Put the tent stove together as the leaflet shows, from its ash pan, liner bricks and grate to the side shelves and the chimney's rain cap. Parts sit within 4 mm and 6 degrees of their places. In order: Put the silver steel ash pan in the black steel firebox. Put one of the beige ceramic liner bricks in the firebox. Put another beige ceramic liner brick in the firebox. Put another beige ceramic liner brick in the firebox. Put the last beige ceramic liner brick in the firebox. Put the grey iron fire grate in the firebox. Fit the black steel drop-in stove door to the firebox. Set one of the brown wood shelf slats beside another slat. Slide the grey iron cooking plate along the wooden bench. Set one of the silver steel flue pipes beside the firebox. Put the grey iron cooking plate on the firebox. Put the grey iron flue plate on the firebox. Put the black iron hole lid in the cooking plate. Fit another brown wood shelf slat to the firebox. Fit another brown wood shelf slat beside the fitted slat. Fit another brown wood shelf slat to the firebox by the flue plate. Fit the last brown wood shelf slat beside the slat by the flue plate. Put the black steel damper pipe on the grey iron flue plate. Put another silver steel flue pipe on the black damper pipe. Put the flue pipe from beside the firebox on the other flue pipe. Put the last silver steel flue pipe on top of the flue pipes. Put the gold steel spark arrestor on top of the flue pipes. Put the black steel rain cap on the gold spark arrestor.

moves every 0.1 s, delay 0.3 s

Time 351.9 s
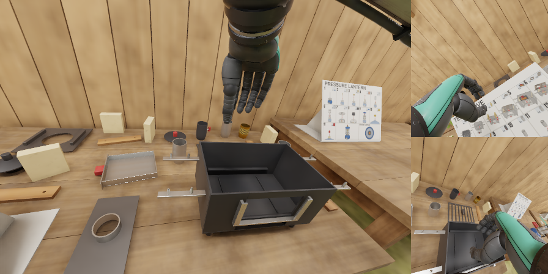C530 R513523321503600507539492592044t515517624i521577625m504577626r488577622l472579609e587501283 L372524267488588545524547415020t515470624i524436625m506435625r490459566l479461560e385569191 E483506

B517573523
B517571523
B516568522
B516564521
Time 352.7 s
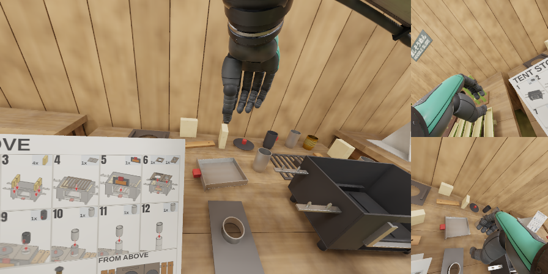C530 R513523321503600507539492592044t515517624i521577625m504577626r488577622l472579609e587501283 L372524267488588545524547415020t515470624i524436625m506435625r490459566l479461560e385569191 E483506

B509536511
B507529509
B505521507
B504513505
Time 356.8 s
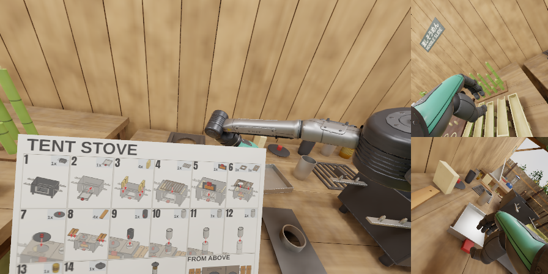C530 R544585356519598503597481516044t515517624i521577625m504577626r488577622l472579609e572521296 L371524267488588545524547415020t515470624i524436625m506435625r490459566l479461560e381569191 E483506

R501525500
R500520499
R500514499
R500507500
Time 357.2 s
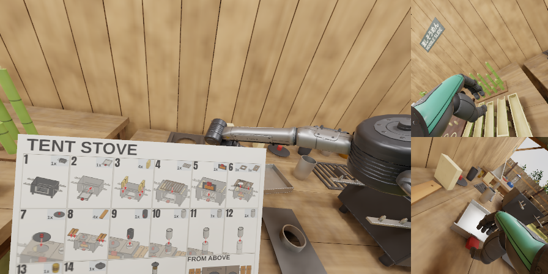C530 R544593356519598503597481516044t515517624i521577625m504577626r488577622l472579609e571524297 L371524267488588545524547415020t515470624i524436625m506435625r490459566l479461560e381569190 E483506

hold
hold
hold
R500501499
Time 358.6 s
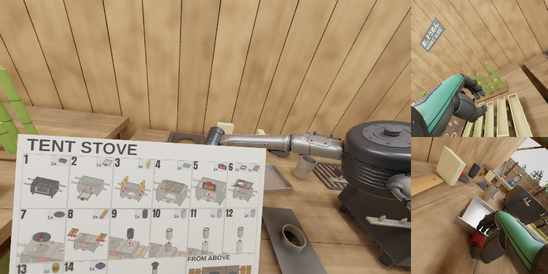C530 R544598356519598503597481516045t515517624i521577625m504577626r488577622l472579609e570528298 L371524267488588545524547415020t515470624i524436625m506435625r490459566l479461560e381569191 E483506

Rm500494500r500495500l500495500
Rt500504500i500496500m500495500r500495500l500495500
Rt500504500i500496500m500495500r500495500l500495500
Rt500504500i500496500m500495500r500495500l500495500
Rt500499500i500496500m500495500r500495500l500495500
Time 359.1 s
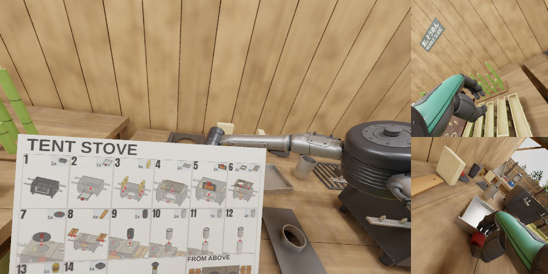C530 R544598356519598503597481516036t515521624i521572625m504571625r488572622l472575609e570528298 L371524267488588545524547415020t515470624i524436625m506435625r490459566l479461560e381569191 E483506

Ri500496500m500500499r500499500l500495500
Ri500496500m500501499l500495500
Ri500495500l500495500
Rt501513497i500495498m500496499r500498499l501499500
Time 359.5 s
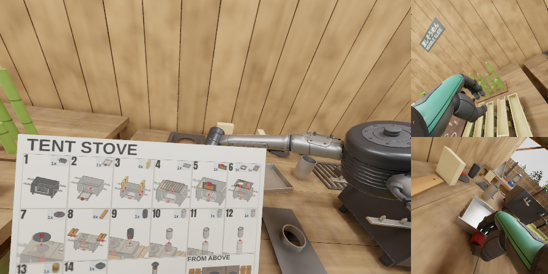C530 R544598356519598503597481516030t515522625i521567625m504566626r487567622l472567609e570528298 L371524267488588545524547415020t515470624i524436625m506435625r490459566l479461560e381569191 E483506

Rt502527492i499488496m500491498r500496499l501498500
Rt504539485i499481493m500488497r500495498l501497499
R500500500500500500500i499480493r500495498l500497499
Rt504537485i499479492m501488496r501494498
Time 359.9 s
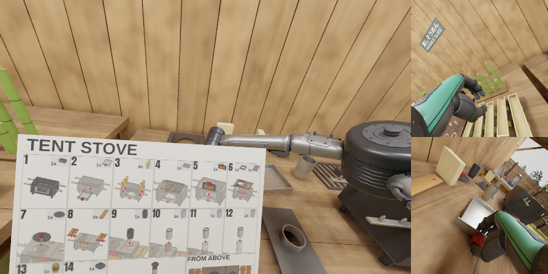C530 R544598356519598503597481516027t515523624i521565625m504566625r488567622l472564609e570528298 L371524267488588545524547415020t515470624i524436625m506435625r490459566l479461560e381569191 E483506

Rt504537485m501488495r501495499
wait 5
R500499500
hold
Rr500494498l499499500
R500498499
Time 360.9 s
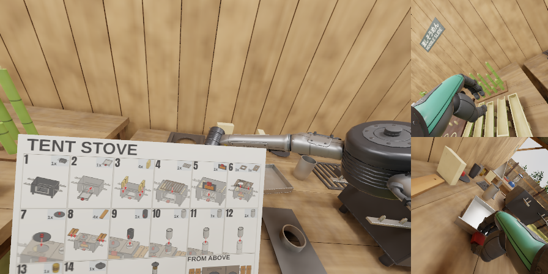C530 R544598356519598503597481517025t515525624i520565625m504565625r488566622l472563609e570528298 L371524267488588545524547415020t515470624i524436625m506435625r490459566l479461560e381569191 E483506

R500496499
R500491500
R500483500
R500476500
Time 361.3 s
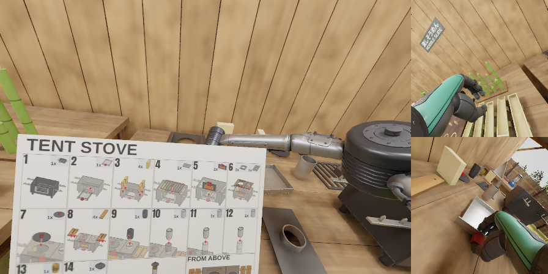C530 R544598356519598503597481517025t515525624i520565625m504565625r487566621l472562609e570527298 L371524267488588545524547415020t515470624i524436625m506435625r490459566l479461560e381569190 E483506

R500471499
R500468499t500536485i501477491m501487494l500499500
R500470499
R500476500l501499500
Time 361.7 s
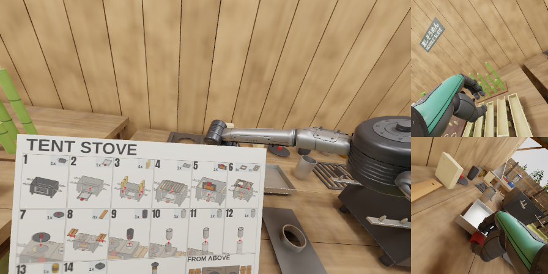C530 R544592356518598503597482516025t518526624i519566626m504565625r487565621l472562609e571525297 L371524267488588545524547415020t515470624i524436625m506435625r490459566l479461560e381569190 E483506

R500486500
hold
hold
hold
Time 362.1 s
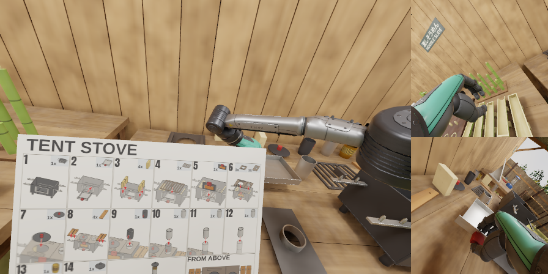C530 R544581356518598503597482516025t518526624i521566626m504565625r487565621l472561609e573521296 L371524267488588545524547415020t515470624i524436625m506435625r490459566l479461560e381569190 E483506

R500498499500500498500t499536485
R500493499
R500479499e497486497
R500464500e498478494
R500452499e497474492
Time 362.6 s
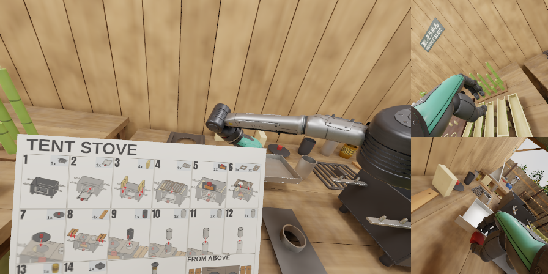C530 R544581356519598503597481516025t517526624i521566626m504565625r487565621l472561609e573520296 L371524267488588545524547415020t515470624i524436625m506435625r490459566l479461560e381569190 E483506

R500447499500500498500t498536485e498476491
R500443500e495472489
R500444500e490469488
R500444500e487467486
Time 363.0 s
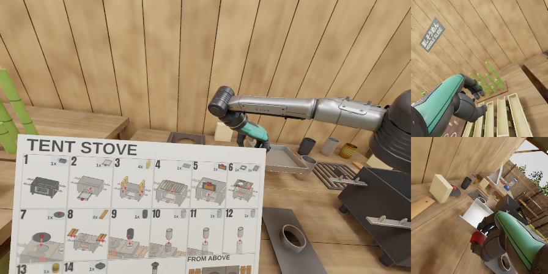C530 R544567356518598503597481516025t517526624i521566626m504565625r487565621l472561609e572513294 L371524267488588545524547415020t515470624i524436625m506435625r490459566l479461560e381570190 E483506

R499448499e484469486
R500455499e486475487
R500467500e489483490
R500481500e494492495
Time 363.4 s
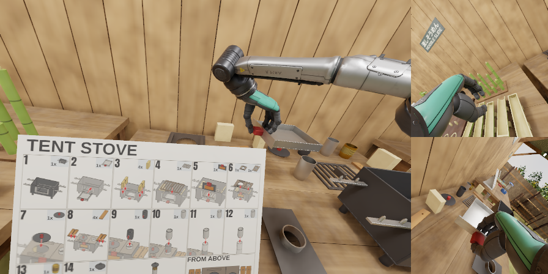C530 R544545356519598503597481517025t517526624i521566626m504565625r487566621l472562609e569502289 L371524267488588545524547415020t515470624i524436625m506435625r490459566l479461560e381570191 E483506

Rt498536486m500486494r501495499e497497498
hold
hold
hold
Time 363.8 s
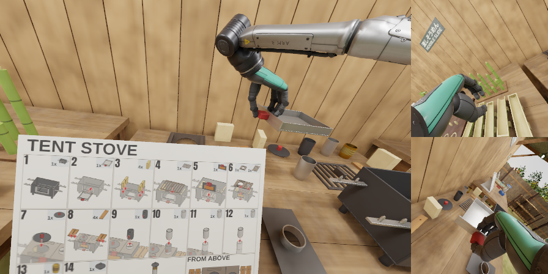C530 R544534356519598502597481517025t517526624i521566626m504565625r487566621l472562609e565494285 L371524267488588545524547415020t515470624i524436625m506435625r490459566l479461560e381570191 E483506

hold
R501498499
hold
hold
hold
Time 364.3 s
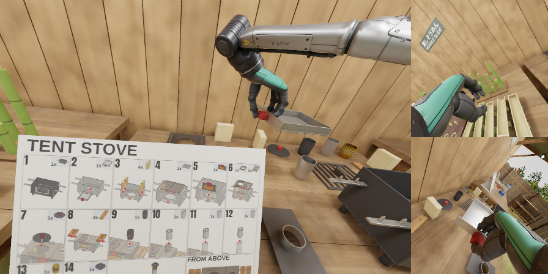C530 R544534356519598503597481517025t516525624i521565626m503565625r488566622l472562609e565494285 L371524267488588545524547415020t515470624i524436625m506435625r490459566l479461560e381570190 E483506

R499495498501498498500
R498493498501495498500
R497490497500492499500
R496490496500491499500
R494490495500489499500
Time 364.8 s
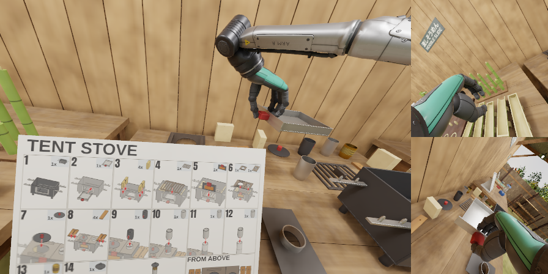C530 R544534356519598503597481518025t516525624i521565626m503565625r488566622l472562609e565494285 L371525267488588545524547415020t515470624i524436625m506435625r490459566l479461560e381570190 E483506

R491492494500488498500
R488493493500486499500t498536486i499479492m501486493r501494498l500498500
R486494492501484499500e513501496
R485495491501483499500e515503497
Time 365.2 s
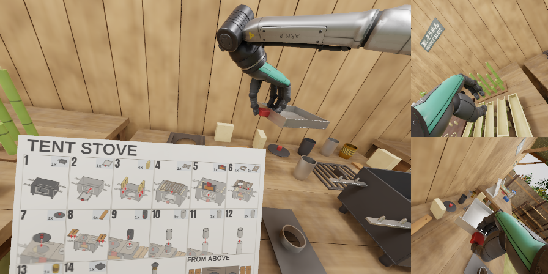C530 R542531355519598505593480530025t516525624i521565626m503565625r488566622l472562609e568492283 L371524267488588545524547415020t515470624i524436625m506435625r490459566l479461560e381570191 E483506

R484496490501483498500e514505498
R483497490500482498500e514506499
R484499490500482499500e514505498
R485500491501483499500
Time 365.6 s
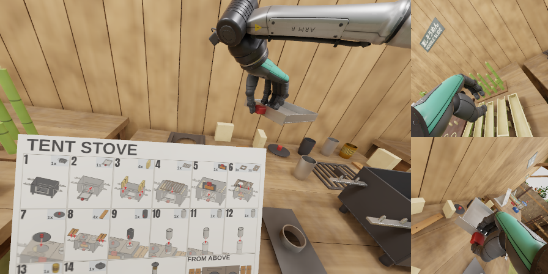C530 R537529352517598510585480549025t515525624i521565626m504565625r488566622l472562609e573491281 L371524267488588545524547415020t515470624i524436625m506435625r490459566l479461560e381570190 E483506

R485501490501484499500e512505498
R487503492501485499500e513510501
R490505494501486500500
R493505495501489500500
